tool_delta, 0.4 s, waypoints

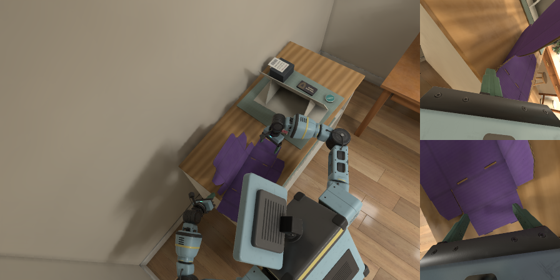R 108 1519 673, -23 95 -22, -69 0 73, 96. L -223 1506 390, 41 63 67, 87 -48 -8, 0. Base. Camera 1562, -14 89 43, 99 16 0

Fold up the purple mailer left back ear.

R581489490480500563500 L542480538510489425500 B500500500
